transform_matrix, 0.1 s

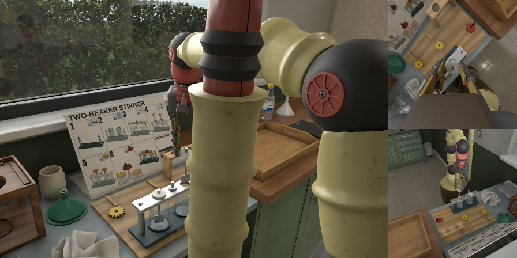R 516 81 250, 20 -7 -98, -32 -95 1, 36. Base. Camera -194 260 601, 89 -25 -38, -25 -97 4
matrix: 0.927 -0.318 0.199 0.516 -0.310 -0.948 -0.072 0.081 0.212 0.005 -0.977 0.250; gripper: 0.036
base: 0.000 0.000 0.000

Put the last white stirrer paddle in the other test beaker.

matrix: 0.928 -0.318 0.197 0.517 -0.309 -0.948 -0.072 0.081 0.210 0.006 -0.978 0.244; gripper: 0.026
